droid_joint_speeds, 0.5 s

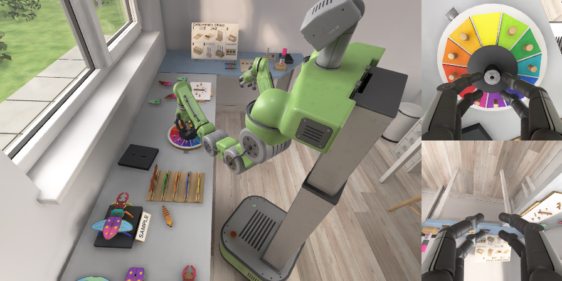R joints 28 -7 50 94 132 120 57, 527 -463 147, 51 -40 -76, 62 79 0, 25, tips 18 -21 146, 18 20 146, -18 20 146, -18 -20 147. L joints -17 27 30 61 104 165 121, 582 44 56, 0 1 -100, -100 1 0, 32, tips 18 24 147, 18 -24 146, -18 -24 146, -18 23 147. Torso joints 580. Base. Camera -72 652 840, 44 -56 -70, -78 -63 2

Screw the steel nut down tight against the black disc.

[0.00, 0.00, 0.00, 0.00, 0.00, 0.00, 0.00, 0.80, 0.000, 0.000, 0.000, 0.000, 0.000, 0.000, 0.000, 0.000, 0.000, 0.000, 0.000, 0.000, -0.01, -0.07, 0.11, -0.06, 0.03, -0.03, 0.57, 0.96, 0.000, -0.067, -0.035, 0.000, 0.091, -0.054, 0.000, 0.085, -0.052, 0.000, -0.086, -0.054, 0.000, 0.000, 0.000, 0.000]
